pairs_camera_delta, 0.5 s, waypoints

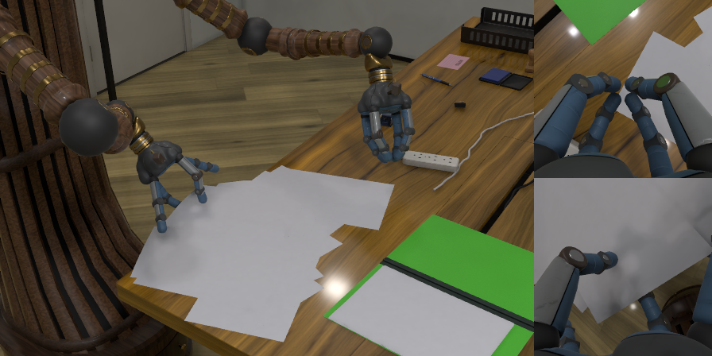R -181 59 1796, 65 74 16, -66 46 59, 31, tips 0 -24 179, 146 0 158, 0 27 179, -146 0 157. L 307 -58 1776, 12 99 -7, -61 2 -79, 15, tips 0 17 179, 17 0 179, 0 -17 179, -18 0 179. Base. Camera 998, -2 -85 -52

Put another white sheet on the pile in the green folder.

R: position x=+5 y=-16 z=-11 rotation rx=+0.1 ry=+0.6 rz=-1.0 grip=-20 thumb thumb_x=+0 thumb_y=+12 thumb_z=+0 index index_x=+0 index_y=+0 index_z=+0 middle middle_x=+0 middle_y=-10 middle_z=+0 ring ring_x=+1 ring_y=+0 ring_z=+0 | L: position x=+0 y=+0 z=+0 thumb thumb_x=+0 thumb_y=+0 thumb_z=+0 index index_x=+0 index_y=+0 index_z=+0 middle middle_x=+0 middle_y=+0 middle_z=+0 ring ring_x=+0 ring_y=-1 ring_z=+0 | base forward=+0 left=+0 turn_left=+0.0
